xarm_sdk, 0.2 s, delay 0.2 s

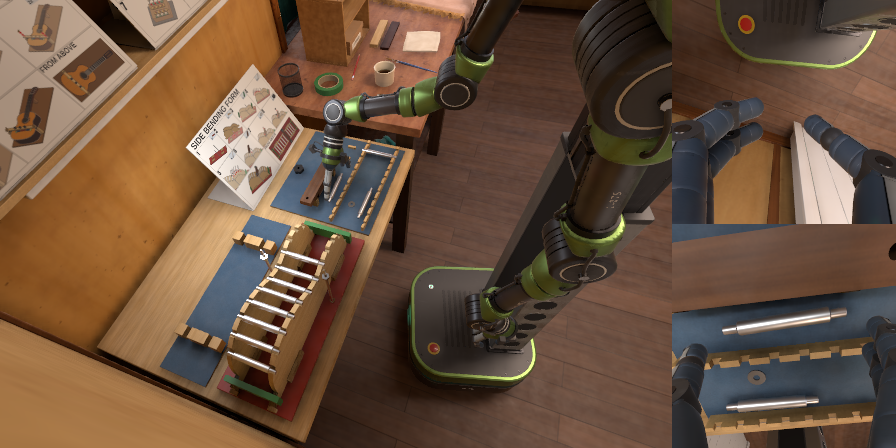R 515 -227 862, 0 0 -100, -33 -95 0, 126, tips 0 -75 146, 12 74 147, -12 74 146. L 35 220 661, 0 0 -100, -100 0 0, 34, tips 0 26 146, 12 -25 147, -12 -25 147. Base. Camera 336 603 1846, 14 -55 -83, -99 -9 -10
right.set_servo_cartesian([515.1, -226.9, 862.4, 180.0, -0.1, -19.0])
right.set_gripper_position(850)
right.move_thumb(0.0, -74.9, 145.6)
right.move_index(11.5, 74.3, 146.7)
right.move_middle(-11.5, 73.8, 146.4)
left.set_servo_cartesian([34.6, 220.1, 660.7, 179.8, 0.1, -90.0])
left.set_gripper_position(227)
left.move_thumb(0.0, 25.7, 145.6)
left.move_index(11.5, -25.0, 146.6)
left.move_middle(-11.5, -25.0, 146.6)
base.move(0.0, 0.0, 0.0)

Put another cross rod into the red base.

right.set_servo_cartesian([516.2, -225.7, 829.5, 180.0, -0.1, -20.0])
right.move_thumb(0.0, -74.9, 145.1)
right.move_index(11.5, 74.3, 146.2)
left.set_servo_cartesian([34.6, 220.0, 660.7, 179.9, 0.1, -90.0])
left.set_gripper_position(230)
left.move_thumb(0.0, 26.2, 145.8)
left.move_index(11.5, -25.3, 146.7)
left.move_middle(-11.5, -25.3, 146.7)
base.move(-0.1, 0.0, 0.0)
